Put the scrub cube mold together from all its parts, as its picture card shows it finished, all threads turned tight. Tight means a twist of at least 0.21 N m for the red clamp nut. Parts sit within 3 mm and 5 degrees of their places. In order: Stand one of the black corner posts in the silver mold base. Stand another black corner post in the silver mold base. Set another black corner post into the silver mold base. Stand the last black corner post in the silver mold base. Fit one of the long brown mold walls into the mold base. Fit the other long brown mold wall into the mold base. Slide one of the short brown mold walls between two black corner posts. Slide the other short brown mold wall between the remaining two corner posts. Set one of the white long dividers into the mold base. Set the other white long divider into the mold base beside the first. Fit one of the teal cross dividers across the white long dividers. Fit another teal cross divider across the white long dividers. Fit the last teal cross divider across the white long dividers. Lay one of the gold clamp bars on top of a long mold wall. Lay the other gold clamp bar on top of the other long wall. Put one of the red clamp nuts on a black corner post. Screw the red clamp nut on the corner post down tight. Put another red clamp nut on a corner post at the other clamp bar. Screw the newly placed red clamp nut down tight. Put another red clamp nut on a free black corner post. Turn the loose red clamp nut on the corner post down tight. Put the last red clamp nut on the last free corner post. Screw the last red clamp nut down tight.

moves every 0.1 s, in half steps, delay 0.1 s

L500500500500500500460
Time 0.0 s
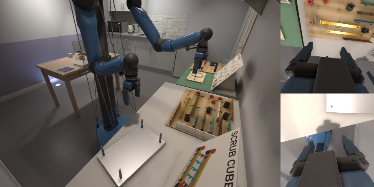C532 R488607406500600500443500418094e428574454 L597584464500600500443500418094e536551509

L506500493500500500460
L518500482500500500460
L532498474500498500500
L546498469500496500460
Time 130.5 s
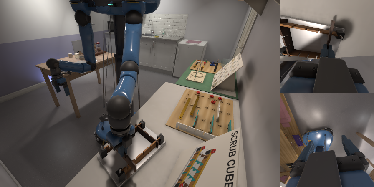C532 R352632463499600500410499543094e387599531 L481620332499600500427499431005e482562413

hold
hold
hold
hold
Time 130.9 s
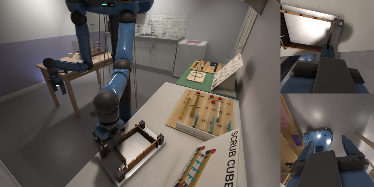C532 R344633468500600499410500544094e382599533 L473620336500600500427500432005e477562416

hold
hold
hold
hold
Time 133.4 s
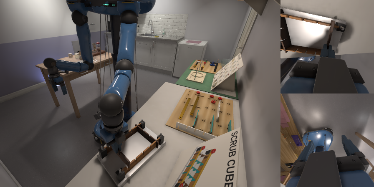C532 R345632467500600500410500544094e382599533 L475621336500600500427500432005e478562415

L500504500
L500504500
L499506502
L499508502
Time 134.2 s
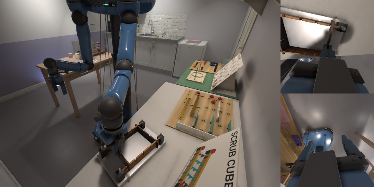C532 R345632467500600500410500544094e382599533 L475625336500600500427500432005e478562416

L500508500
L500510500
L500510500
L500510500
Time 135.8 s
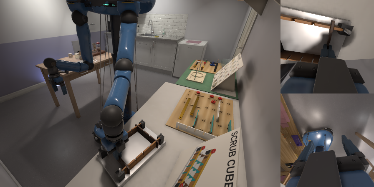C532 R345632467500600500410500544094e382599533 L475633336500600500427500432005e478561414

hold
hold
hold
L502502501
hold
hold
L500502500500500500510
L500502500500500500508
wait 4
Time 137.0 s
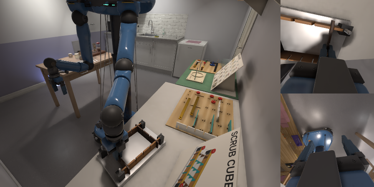C532 R345632467500600500410500544094e382599533 L475633336500600500427500432015e478561414

hold
L499486502
L499470502
L505462504
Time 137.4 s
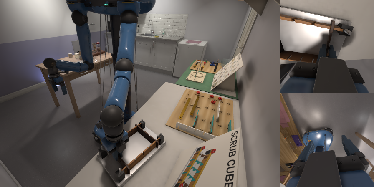C532 R345632467500600500410500544094e382599533 L475633336500600500427500432013e478561415

L512462503
L530468511500498500500
L554476522500496500500
L578484533500494500500
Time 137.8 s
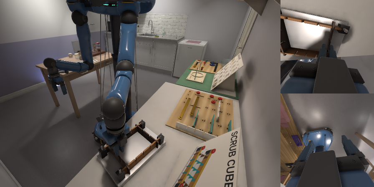C532 R345632467500600500410500544094e382599533 L477625336500600500427500432013e479564417

L593492537500492500500
L599498539502492501500
L599500540502492501496
L599500540501490498500
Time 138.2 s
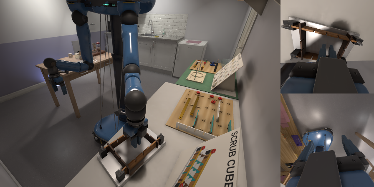C532 R345632467500600500410500544094e382599533 L497623344500600500431500427013e488571424

L599500540501490498500
L599498539500492500500
L599500539500492500500
L601500541500492500500
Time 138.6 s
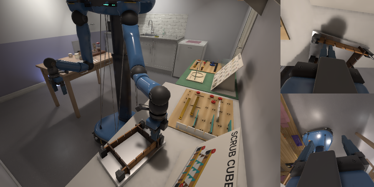C532 R345632467500600500410500544094e382599533 L519622353500600500436500423008e498575429

L599500540500490500500
L599500539501490498500
L599498539501492498500
L599498540500492500500
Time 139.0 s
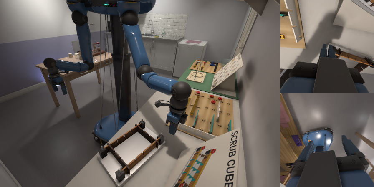C532 R345632467500600500410500544094e382599533 L542623362500600500442500419008e507575433

L599500539500492500500
L595506537501492498500
L590514536501492498500
L569520528500494500500
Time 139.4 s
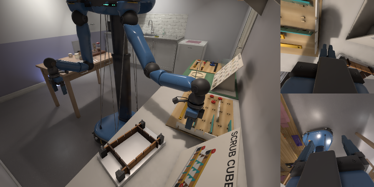C532 R345632467500600500410500544094e382599533 L563623370500600500447500415008e518572436

L543526518
L523524508
L508516502
L500506500
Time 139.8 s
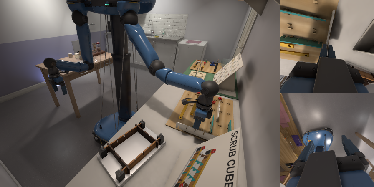C532 R345632467500600500410500544094e382599533 L574628375499600500449500414008e524569436

hold
hold
hold
hold
L500510500501500498500
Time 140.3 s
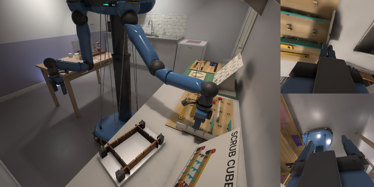C532 R345632467500600500410500544094e382599533 L574629375500600500449500414008e524569437

L500520500
L498524499
L500524500
L499522502
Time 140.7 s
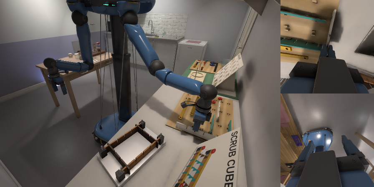C532 R345632467500600500410500544094e382599533 L574633375500600500449500414008e524569436

L502518501
L500512500
L500504500
hold
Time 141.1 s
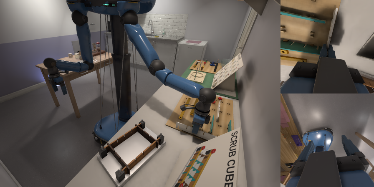C532 R345632467500600500410500544094e382599533 L574637375500600500449500414008e524569436

L500500500500500500492
hold
hold
hold
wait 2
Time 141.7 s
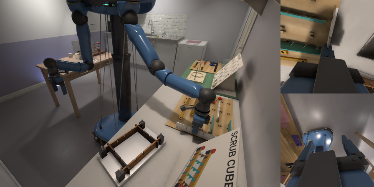C532 R345632467500600500410500544094e382599533 L574637375500600500449500414003e524569436

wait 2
L500480500
L496460499
L484442498
L468432495
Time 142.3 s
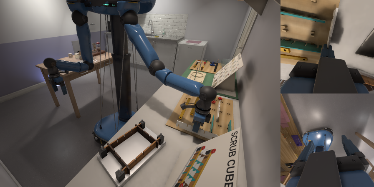C532 R345632467500600500410500544094e382599533 L574633375501600500449500414003e523569436

L449436490
L432448485
L416466480
L414480480
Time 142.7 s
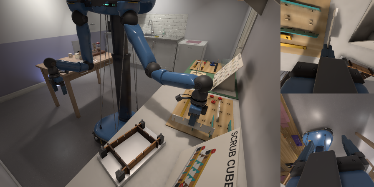C532 R345632467500600500410500544094e382599533 L563620372501600500449500414003e517573437

L432490485
L451496488
L453500489499508502500
L449500488500518500500
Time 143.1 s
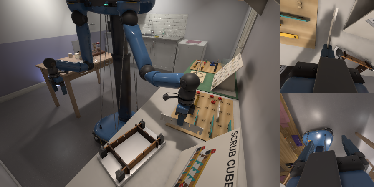C532 R344632467500600500410500544094e382599533 L548617369501600500449501414003e510577437

L441500487500536500500
L437500486500554500500
L437498486500562500500
L437498486500562500500
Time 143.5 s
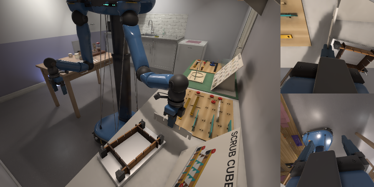C532 R345632467500600500410500544094e382599533 L536617366501600500428500430003e504579437

L440500485500562500500
L440500485502562501500
L439500487502562501500
L437500486499562502500
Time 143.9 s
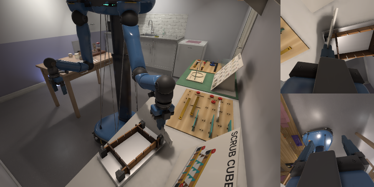C532 R345632467500600500410500544094e382599533 L522617363501600500404501472003e498580436

L437498486499562502500
L440498485500562500500
L440500485500562500500
L443500488500558500500
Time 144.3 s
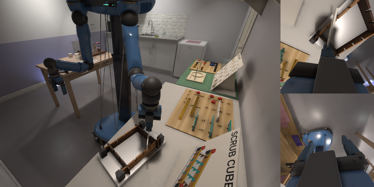C532 R345632467500600500410500544094e382599533 L508617360501600500402501519003e492581435

L455498491500548500500
L465498492500536500500
L461502491499538502500
L455506489499542502500
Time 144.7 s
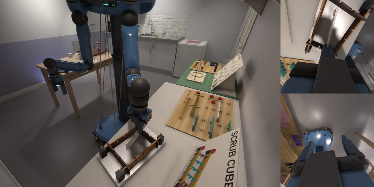C532 R345632467500600500410500544094e382599533 L498617357501600500416501554003e488580434

L455514489500530500500
L463520492500516500500
L478518496
L492512500500502500500
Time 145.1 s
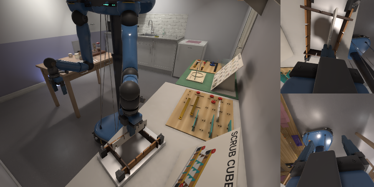C532 R345632467500600500410500544094e382599533 L488620355500600500430500572003e484580433

L500506500
hold
hold
hold
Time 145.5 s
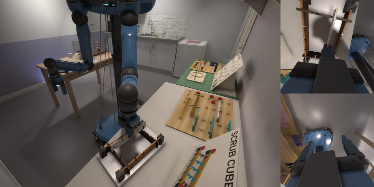C532 R345632467500600500410500544094e382599533 L487622355500600500431500572003e483580433

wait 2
L500502500
L498506499
L498508499499502502500
L498508501
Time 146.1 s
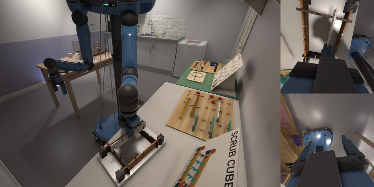C532 R345632467500600500410500544094e382599533 L487623355500600500431500572003e483580433

L500506500498500499500
L500504500
L500504500
L500504500
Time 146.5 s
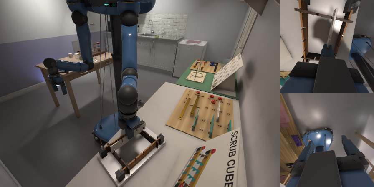C532 R345632467500600500410500544094e382599533 L487624355500600499431501573003e483581434

L500506500
L500508500
L499510502
L499510502
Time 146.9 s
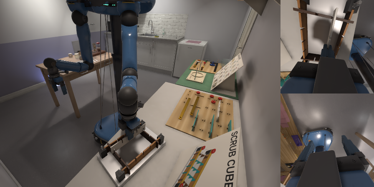C532 R345632467500600500410500544094e382599533 L487626355500600499431501573003e483581434

L500510500
L500510500
L500510500
L500510500
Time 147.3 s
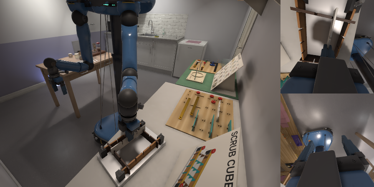C532 R345632467500600500410500544094e382599533 L487628355500600499431501573003e483581434

L502510501
L501512502
L499512502
L500510500
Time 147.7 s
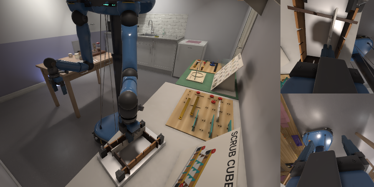C532 R345632467500600500410500544094e382599533 L487631355500600499431501573003e483581435

L500508500
L500510500
L500510500
L500510500
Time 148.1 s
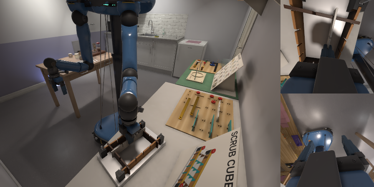C532 R345632467500600500410500544094e382599533 L487633355500600499431501573003e483582435

L500508500
L500508500
hold
hold
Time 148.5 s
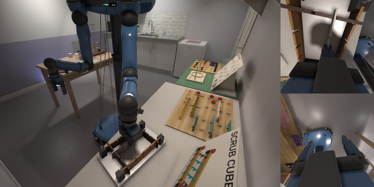C532 R345632467500600500410500544094e382599533 L487635355500600499431501573003e483582435

L499500502500500500510
L500500500500500500509
hold
hold
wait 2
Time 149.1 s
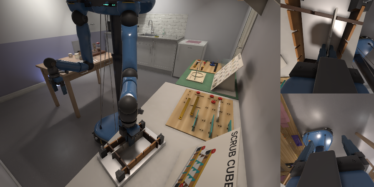C532 R345632467500600500410500544094e382599533 L487636355500600499431501573013e483582435

L499498502
L499484502
L500468500
L502464501
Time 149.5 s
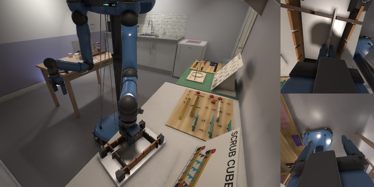C532 R345632467500600500410500544094e382599533 L487634355500600499431501573012e483582435

L507470504
L523480513
L541490524
L562498536502496501500
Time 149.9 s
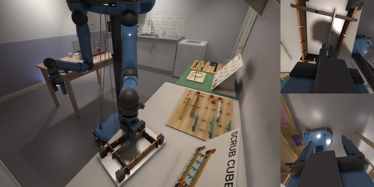C532 R344632467500600500410500544094e382599533 L489628356500600499431501573012e484582435

L581500546500494500500
L587500552500494500500
L589500552500494500500
L590498550500494500500
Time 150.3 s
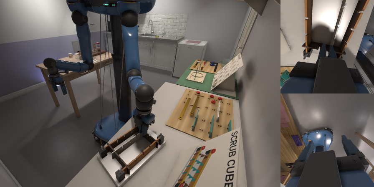C532 R345632467500600500410500544094e382599533 L506628365500600499429500570012e490586442

L589498552502494499500
L589500552502494499500
L590500550500494500500
L590498550500494500500
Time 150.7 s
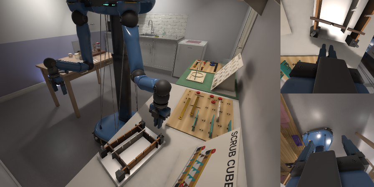C532 R345632467500600500410500544094e382599533 L526627377500600500426500567012e497588449

L589500552501494498500
L587500552501494498500
L589500552501494498500
L590498550500494500500
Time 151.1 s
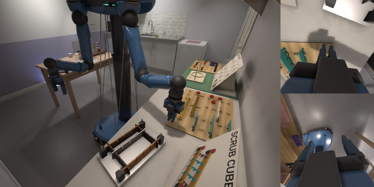C532 R345632467500600500410500544094e382599533 L546627388500600499423500563012e504589453

L590498550500494500500
L590498550501494498500
L589500552502494499500
L589500552501494498500
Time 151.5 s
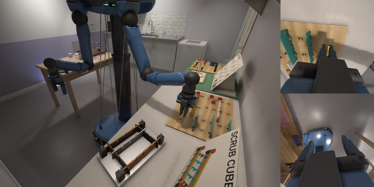C532 R345632467500600500410500544094e382599533 L566627399500600499420500560012e512587456

L590498550500494500500
L587498552500494500500
L589498552501494498500
L589498552501494498500
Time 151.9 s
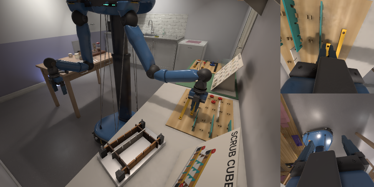C532 R345632467500600500410500544094e382599533 L585627411500600500417500556012e523583458

L588498550501494498500
L581500546501494498500
L572502541500496500500
L550506529500498500500
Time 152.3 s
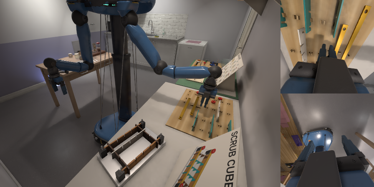C532 R345632467500600500410500544094e382599533 L605627422500600500415500552012e535576460

L529510516
L511508505
L502502501
hold
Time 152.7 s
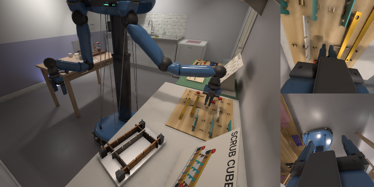C532 R345632467500600500410500544094e382599533 L612629426500600500414500552012e540571461

hold
hold
hold
B499502500
B498510499
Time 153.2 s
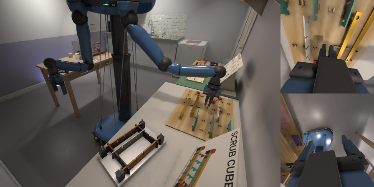C532 R345632467500600500410500544094e382599533 L612629426500600500414500552012e540571460

B496522499
B495531500
B494535500
B494533500
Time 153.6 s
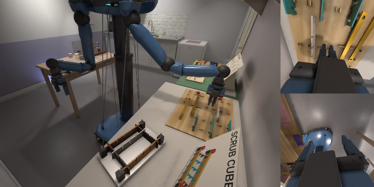C532 R351633466500600499410501544094e390599531 L619628424501600500414501552012e548571458

B495526500
B497515500
hold
hold
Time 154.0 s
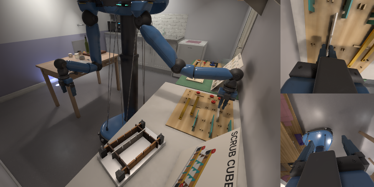C532 R365632462499600500410499544094e402599528 L633630420499600500414499552012e560571455

hold
hold
hold
hold
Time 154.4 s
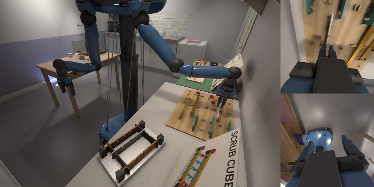C532 R363633462500600500410500544094e401599528 L630628421500600500414500552012e559571455

hold
hold
hold
hold
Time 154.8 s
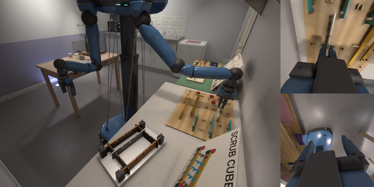C532 R364632462500600500410500544094e402599528 L632629420500600500414500552012e559571455

L501500504
L502500509500498500500
L500500508
L498498506
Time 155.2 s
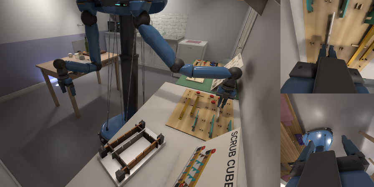C532 R364632462500600500410500544094e402599528 L631629421500600500414500551012e559572455

hold
hold
hold
hold
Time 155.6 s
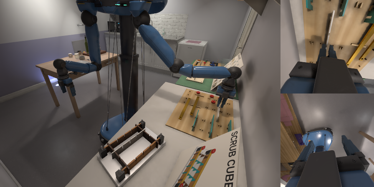C532 R364632462500600500410500544094e402599528 L631629422500600500414500551012e559572456

hold
hold
L502498501
hold
